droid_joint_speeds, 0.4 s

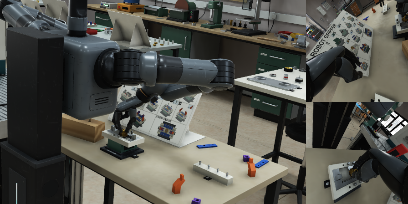R joints 76 55 -96 115 -59 51 99, 292 1 94, -3 1 -100, -70 71 3, 8, tips 17 34 124, 24 58 125, 6 59 124, -14 43 56. L joints 79 113 -94 134 111 -33 -27, 451 301 155, 0 0 -100, -64 77 0, 19, tips 17 -29 123, 25 -64 125, 6 -64 125, -13 -41 67. Torso joints 700. Base. Camera -892 -1221 734, 71 64 -29, 69 -72 8

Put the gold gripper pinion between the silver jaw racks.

[-0.03, 0.00, -0.03, -0.01, -0.03, -0.06, 0.02, 1.00, 0.000, 0.000, 0.000, 0.000, 0.000, 0.000, 0.000, 0.000, 0.000, 0.000, 0.000, 0.000, 0.00, 0.00, 0.00, 0.00, 0.00, 0.00, 0.00, 0.80, 0.000, 0.000, 0.000, 0.000, 0.000, 0.000, 0.000, 0.000, 0.000, 0.000, 0.000, 0.000, 0.000, 0.000, 0.000, 0.000]
